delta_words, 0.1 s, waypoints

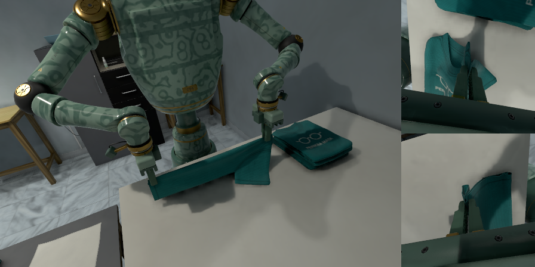R -216 446 476, 0 100 0, -38 0 93, 5. L 180 446 640, 0 100 1, 38 1 -93, 4. Base. Camera 1311, -8 53 85, 99 14 0

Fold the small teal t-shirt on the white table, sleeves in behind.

R left 8 up 22 away 19 tipaway 0 open 1 L left 8 up 22 away 19 tipaway 0 open 2 B500500500
